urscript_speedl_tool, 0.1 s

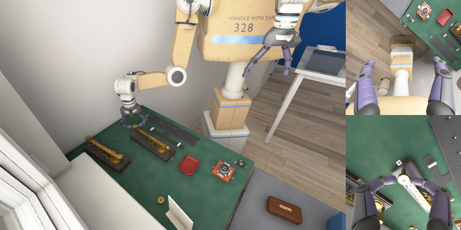R -202 560 578, 0 100 1, 97 0 24, 26, tips 0 -22 130, 0 21 131. L 326 257 534, 0 100 0, -100 0 -5, 126, tips 0 75 146, 0 -74 147. Base. Camera 1448, -2 64 77, 100 2 0

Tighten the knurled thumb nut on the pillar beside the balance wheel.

speedl(in_tool([0.007, 0.006, 0.000, -0.02, -0.01, -0.09]), a=5) # right
rq_move(202) # right
set_thumb([0.000, 0.000, 0.000]) # right
set_index([0.000, 0.000, 0.000]) # right
speedl(in_tool([0.000, 0.000, 0.000, 0.00, 0.00, 0.00]), a=5) # left
rq_move(0) # left
set_thumb([0.000, 0.000, 0.000]) # left
set_index([0.000, 0.000, 0.000]) # left
set_base([0.000, 0.000, 0.00])
